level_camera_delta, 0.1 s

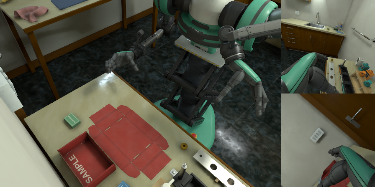R -68 629 701, 15 -10 -98, -97 -21 -12, 96, tips 15 -12 123, 21 106 124, 4 106 125, -13 107 122, -28 104 102. L 302 516 413, -33 67 -67, -89 2 46, 96, tips 15 12 123, 21 -106 124, 4 -106 125, -13 -107 122, -28 -104 102. Base. Camera 794, 1 75 66, 100 -1 0

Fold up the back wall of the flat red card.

R500500500 L499516501509498510500
